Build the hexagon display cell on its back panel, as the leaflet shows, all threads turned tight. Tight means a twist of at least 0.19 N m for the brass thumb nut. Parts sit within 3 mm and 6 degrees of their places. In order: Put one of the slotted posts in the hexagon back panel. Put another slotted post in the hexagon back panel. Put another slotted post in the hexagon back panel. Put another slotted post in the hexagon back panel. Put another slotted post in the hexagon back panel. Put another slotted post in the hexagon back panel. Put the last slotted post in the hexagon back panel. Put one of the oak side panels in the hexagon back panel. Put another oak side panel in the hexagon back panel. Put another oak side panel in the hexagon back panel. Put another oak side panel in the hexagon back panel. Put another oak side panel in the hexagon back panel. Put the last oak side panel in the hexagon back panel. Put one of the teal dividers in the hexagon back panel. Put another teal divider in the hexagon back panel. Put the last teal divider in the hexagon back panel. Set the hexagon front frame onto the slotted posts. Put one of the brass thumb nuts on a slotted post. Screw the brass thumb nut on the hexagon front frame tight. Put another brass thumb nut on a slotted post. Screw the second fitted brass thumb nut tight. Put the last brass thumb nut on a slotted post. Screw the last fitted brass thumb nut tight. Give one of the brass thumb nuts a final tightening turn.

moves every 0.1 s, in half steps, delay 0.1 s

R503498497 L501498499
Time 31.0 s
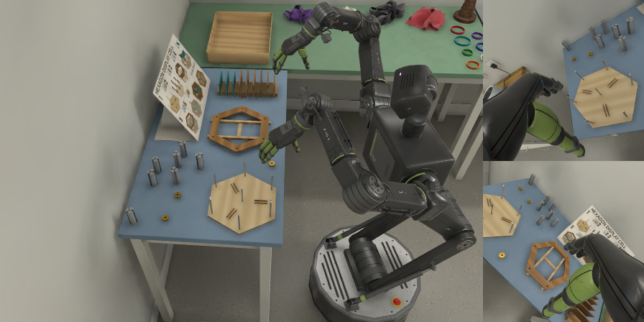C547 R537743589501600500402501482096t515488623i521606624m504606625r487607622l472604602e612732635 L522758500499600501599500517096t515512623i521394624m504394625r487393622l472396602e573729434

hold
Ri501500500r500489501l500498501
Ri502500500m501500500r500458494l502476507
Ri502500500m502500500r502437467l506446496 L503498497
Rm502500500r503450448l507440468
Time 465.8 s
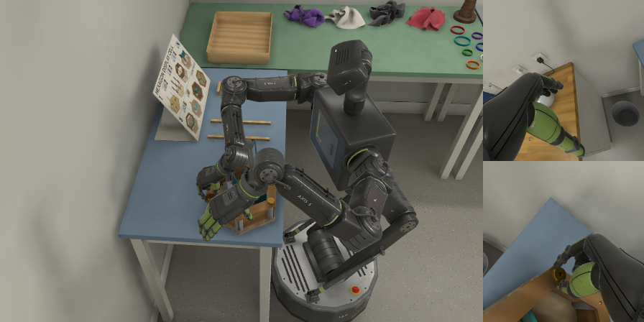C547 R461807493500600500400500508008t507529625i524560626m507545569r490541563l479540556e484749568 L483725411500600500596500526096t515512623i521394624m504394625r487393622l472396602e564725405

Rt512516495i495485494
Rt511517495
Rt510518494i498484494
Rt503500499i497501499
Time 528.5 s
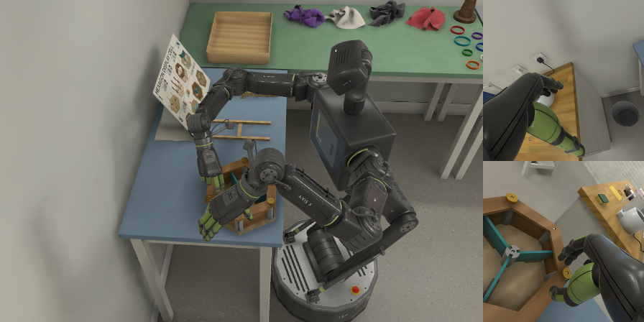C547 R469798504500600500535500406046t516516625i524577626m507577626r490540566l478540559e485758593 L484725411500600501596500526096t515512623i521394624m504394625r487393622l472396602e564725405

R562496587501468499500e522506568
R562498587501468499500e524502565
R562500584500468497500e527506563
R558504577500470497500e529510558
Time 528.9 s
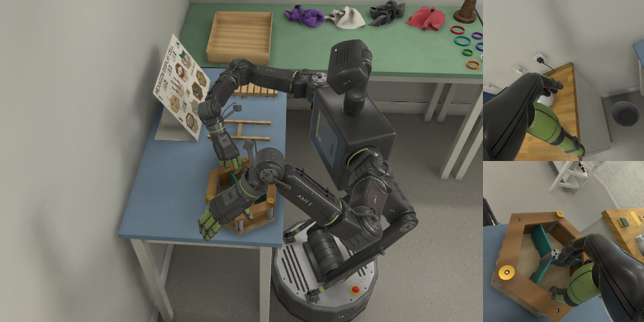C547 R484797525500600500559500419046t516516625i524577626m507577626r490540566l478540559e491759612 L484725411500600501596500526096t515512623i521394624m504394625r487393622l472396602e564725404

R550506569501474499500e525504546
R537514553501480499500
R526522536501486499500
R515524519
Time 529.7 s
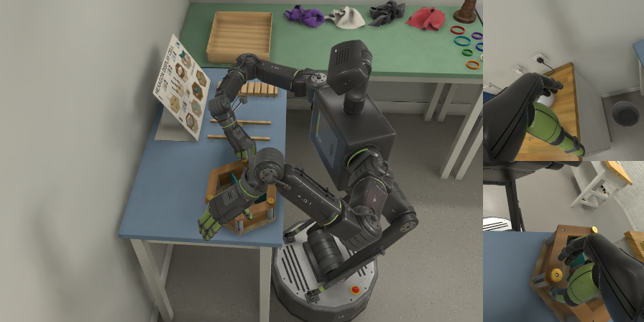C547 R493803537501600501571500430046t516516625i524577626m507577626r490540566l478540559e497762622 L483725411500600500596500526096t515512623i521394624m504394625r487393622l472396602e564725405

hold
R500510500
R500520497
R500518497
R500512500
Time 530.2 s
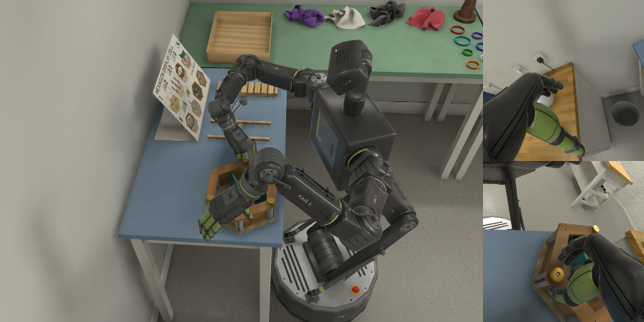C547 R493806537501600501571500430046t516516625i524577626m507577626r490540566l478540559e497763621 L484725411500600500596500526096t515512623i521394624m504394625r487393622l472396602e564725405

hold
hold
hold
Rt499505500i500494500m500494500
hold
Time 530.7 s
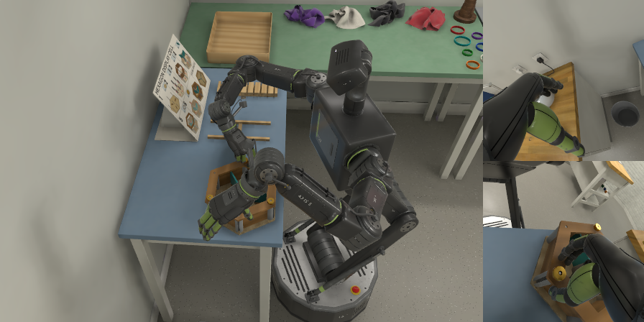C547 R492807537501600501571500430046t516516625i524577626m507577626r490540566l478540559e497764621 L484725411500600500596500526096t515512623i521394624m504394625r487393622l472396602e564725405

Rt500505500i500494500m500494500
Rt500505500i500494500m500494500
Rt500505500i500494500m500494500
Rt500505500i500494500m500494500
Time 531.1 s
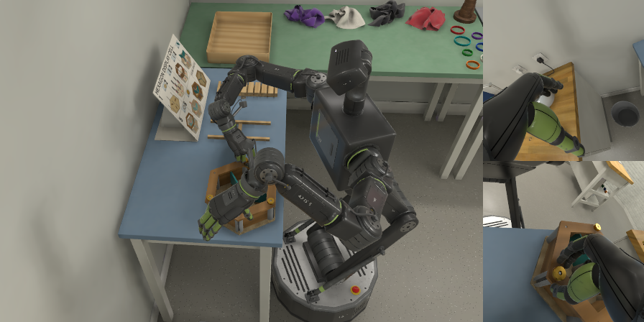C547 R492807537501600501571500430032t515522625i524569626m507569626r490540566l478540559e497764621 L484725411500600500596500526096t515512623i521394624m504394625r487393622l472396602e564725405

Rt500505500i500494500m500494500
Rt500505500i500494500m500494500
Rt500505499i500499499m500498499
Ri499496498m500497498
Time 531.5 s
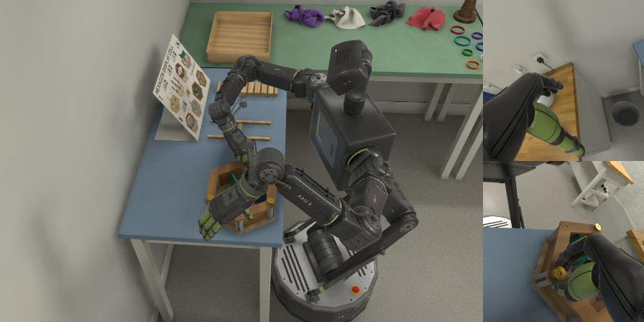C547 R493807537501600501571500430021t515527625i524563626m507562627r490540566l478540559e497764621 L484725411500600500596500526096t515512623i521394624m504394625r487393622l472396602e564725405

Rt501511497i498493498m499494497r500500498l501500498
Rt502517495i498490497m499491496r500500497
Rt502517495i498489497m499491496r500500497l501500497
Rt502517495m500491496r500500497
Rr500500497l501500498
Rr500500497l500500498
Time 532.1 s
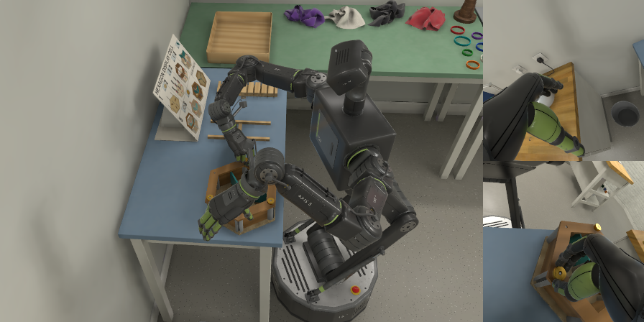C547 R493807537501600501571500430018t515529624i524563626m506562625r490540562l479540556e497764621 L484725411500600500596500526096t515512623i521394624m504394625r487393622l472396602e564725405

Rr500500497l500500498
hold
Rr500501497l500501498
hold
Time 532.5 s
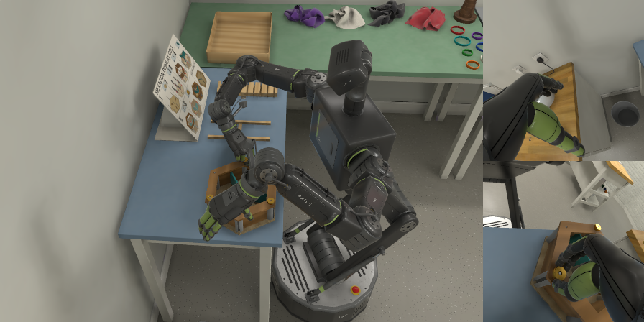C547 R493807537501600501571500430018t515529624i524563626m506562625r490540559l479540554e497764621 L484725411500600500596500526096t515512623i521394624m504394625r487393622l472396602e564725405

hold
Rr499501499l500501498
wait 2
Rt503525491i498485495m499488495r500502500
Rt503530488i497483494m499485494
R501498501t504530488i497483494r500501499
Ri497483494m499485493
R501498501500510500500
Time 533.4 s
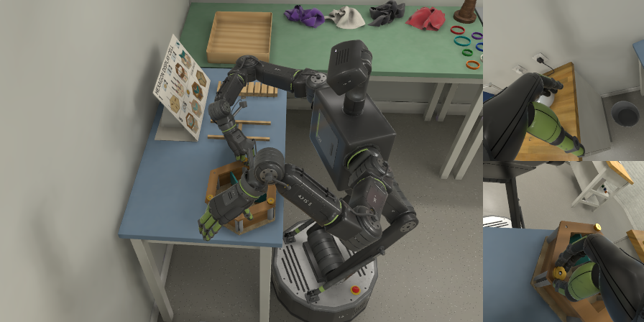C547 R493807537501600501571500430017t514530624i524562626m506561626r490543556l478541551e497764621 L484725411500600500596500526096t515512623i521394624m504394625r487393622l472396602e564725405

R500498500500522500500
R500498500500528500500
R500498500499528501500
R501498501499528501500t506527490i496484494m501488495
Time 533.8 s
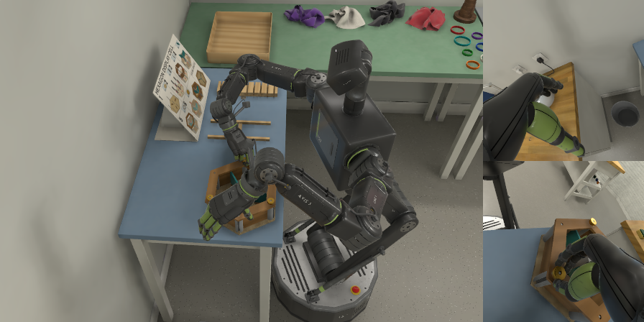C547 R492808537501600501561500421016t513530624i525562626m505560625r490543556l478541551e499764624 L484725411500600500596500526096t515512623i521394624m504394625r487393622l472396602e564725405

R500498500500526500500t507530488i496483493m501487494
R500498500500516500500
hold
hold
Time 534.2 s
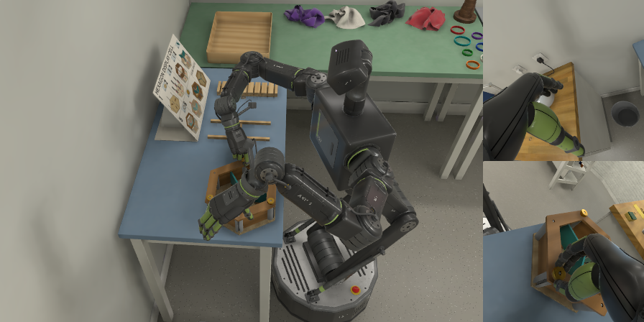C547 R492807537501600500547500412016t512530624i524562625m507561625r490543556l478541551e501764627 L484725411500600500596500526096t515512623i521394624m504394625r487393622l472396602e564725405

hold
R500498500500512500500
R500498500500522500500t509530488
R501498501501526501500e511490514
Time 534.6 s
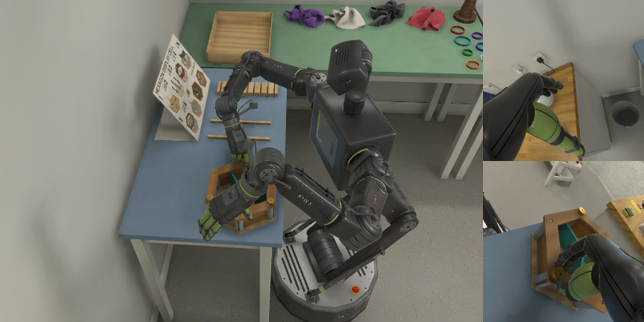C547 R492808537501600500541500409016t511530624i524561625m507561625r490543556l478541551e502764628 L484725411500600500596500526096t515512623i521394624m504394625r487393622l472396602e564725405

R501498501501524501500
R500498500500516500500t511530488m498485493
hold
hold
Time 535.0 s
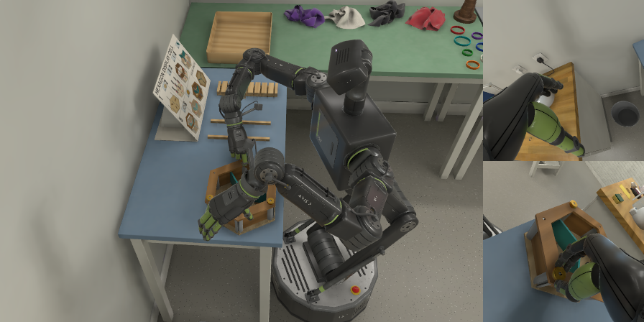C547 R492808537501600501529500404016t511530624i524561625m506560625r490543556l478541551e504762630 L484725411500600500596500526096t515512623i521394624m504394625r487393622l472396602e564725405

hold
Rt512531487m501487494
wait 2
R503498500499512501500
R503498500499522501500
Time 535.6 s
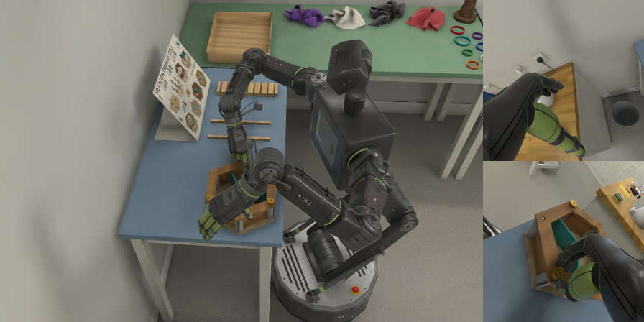C547 R492808536501600501528500404016t512530624i524562625m506560625r490543556l478541551e504762630 L483725411500600500596500526096t515512623i521394624m504394625r487393622l472396602e564725405

R503498500500518500500
hold
Rt513531487i496483494
hold
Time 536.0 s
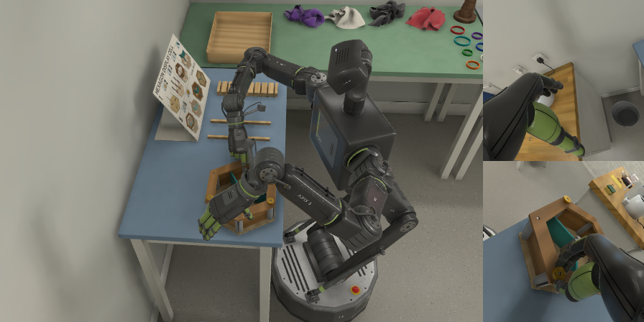C547 R492808537501600500518500402016t512530624i524561625m506560625r490543556l478541551e505762632 L483725411500600500596500526096t515512623i521394624m504394625r487393622l472396602e564725405

hold
R503498500500506500500
R504500501500512500500
hold
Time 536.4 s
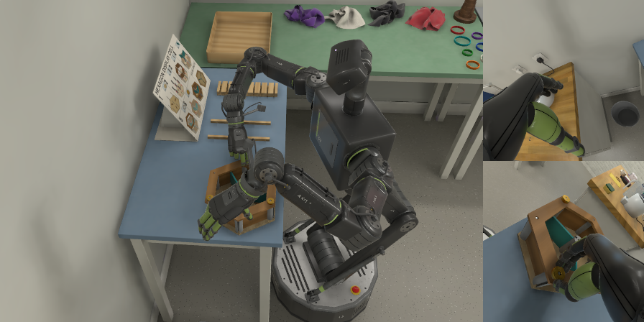C547 R492808536501600500516500401017t513529624i523562626m507560625r490543556l478541551e505762632 L483725411500600500596500526096t515512623i521394624m504394625r487393622l472396602e564725405

hold
hold
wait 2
R506498500500488500500
R506498500500474500500t513532487i498481493
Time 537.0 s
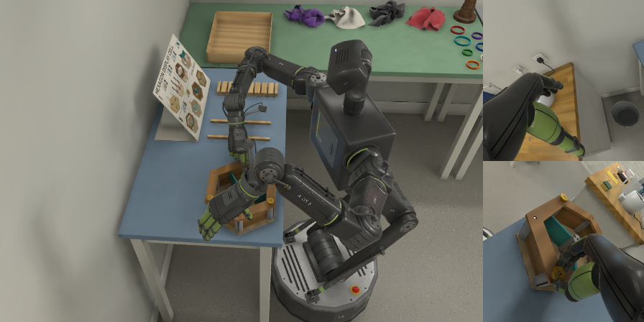C547 R492808536501600500517500402017t513530624i523563626m507560625r490543556l478541551e505762632 L483725411500600500596500526096t515512623i521394624m504394625r487393622l472396602e564725405

R504500501500468500500
R504500501501470499500
R506500503501482499500
hold
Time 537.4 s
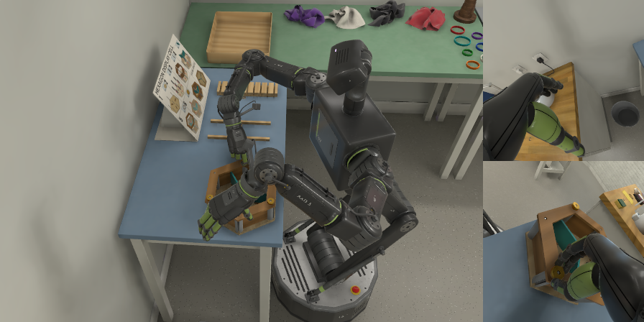C547 R492808536501600500536500407016t518529624i525563626m507558625r490543556l478541551e503763629 L483725411500600500596500526096t515512623i521394624m504394625r487393622l472396602e564725405

hold
R503498503500500500500t507531487i495480492m499490495
hold
hold
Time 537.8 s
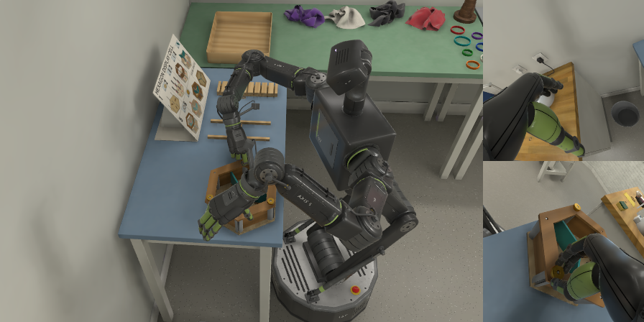C547 R492807536501600500537500407016t518529624i523564626m506558625r490543556l478541551e503763629 L484725411500600500596500526096t515512623i521394624m504394625r487393622l472396602e564725405

hold
R501498501t505531487
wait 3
Rt504530488i499480492m500492496
Rt502515495i500490497m500496498
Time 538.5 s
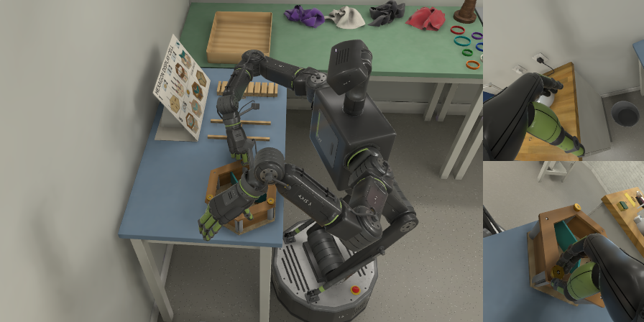C547 R492807536501600500537500407016t518530624i522564626m506558625r490543556l478541551e503763629 L484725411500600500596500526096t515512623i521394624m504394625r487393622l472396602e564725405

Rt500499500i499500500m499500500
Rt500498500i498502500m500502500
Rt500496500i498504500m500504500
Rt500490500i499510499m500514500r500499502l500499502
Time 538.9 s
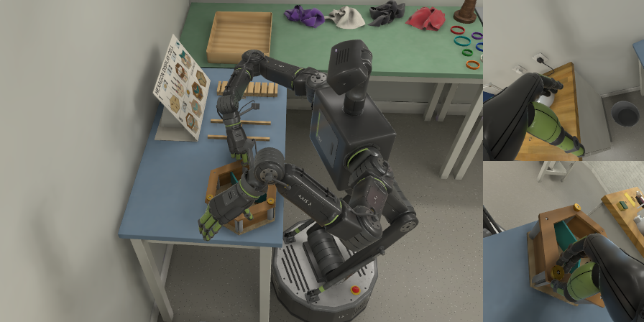C547 R492807536501600500537500407021t517527625i522566626m506560625r490543556l478541551e503763629 L484725411500600500596500526096t515512623i521394624m504394625r487393622l472396602e564725405

Rt499487500i500513499m500518500r500499504l500499503
Rt498492500i501508499m500512500r500497505l501498506
Ri502503500r500499506l500500504
Rt499501500r500500504l500500502
